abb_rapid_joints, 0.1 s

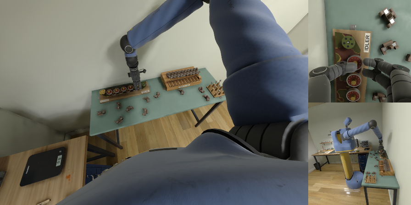R joints 106 19 -126 105 -57 7 -7, 725 -48 876, 1 -1 -100, -100 0 -1, 12, tips 0 -18 157, 15 17 160, -15 17 160. Torso joints 730. Base. Head -16 57. Camera 125 -23 1532, 52 -15 -84, -27 -96 0
MoveAbsJ [106.2,18.7,-126.5,104.6,-56.7,6.8,-7.0], vmax, fine, tool0;
g_MoveTo 12.4;
Set_thumb [0.0,-17.8,157.2];
Set_index [15.2,17.4,159.9];
Set_middle [-15.2,16.8,160.3];
Set_torso [730.1];
Set_base [0.0,0.0,0.0];
Set_head [-15.9,57.0];

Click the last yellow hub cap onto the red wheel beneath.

MoveAbsJ [105.3,18.0,-127.7,103.9,-55.4,6.3,-7.1], vmax, fine, tool0;
g_MoveTo 13.0;
Set_thumb [0.0,-18.2,158.1];
Set_index [15.2,17.2,159.8];
Set_middle [-15.2,16.9,160.3];
Set_torso [728.9];
